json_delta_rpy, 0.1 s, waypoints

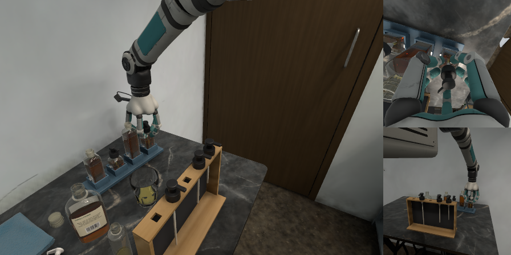R 756 -62 96, 0 1 -100, -61 -80 -1, 31, tips 0 -22 146, 23 -8 146, 15 20 146, -14 19 146, -22 -7 143. Base. Camera 221 346 518, 53 -67 -53, -78 -62 0

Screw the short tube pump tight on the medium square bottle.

{"arm": {"position": {"x": -0.9, "y": -1.2, "z": -5.5}, "rotation": {"roll": -0.5, "pitch": 0.0, "yaw": 0.9}, "grip": 0.11, "thumb": {"thumb_x": 0.0, "thumb_y": 4.6, "thumb_z": -2.1}, "index": {"index_x": -7.4, "index_y": 2.6, "index_z": -3.1}, "middle": {"middle_x": -5.0, "middle_y": -5.4, "middle_z": -2.4}, "ring": {"ring_x": 5.2, "ring_y": -6.2, "ring_z": -3.4}, "little": {"little_x": 3.8, "little_y": 0.7, "little_z": 0.9}}, "base": {"forward": -0.1, "left": -0.1, "turn_left": 0.0}}
